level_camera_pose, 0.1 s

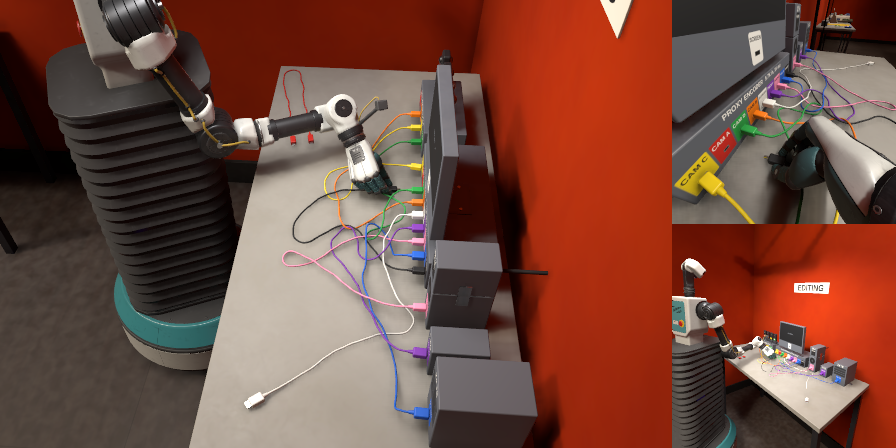R 128 1074 1122, 56 82 -2, -4 0 -100, 5, tips 16 32 125, 15 60 126, 7 43 74, -10 40 66, -21 39 60. Base. Camera 1089, 0 73 68, 100 0 0
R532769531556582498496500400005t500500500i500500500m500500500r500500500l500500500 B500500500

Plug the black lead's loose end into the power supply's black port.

R532769530556583498496500400000t499508498i501494499
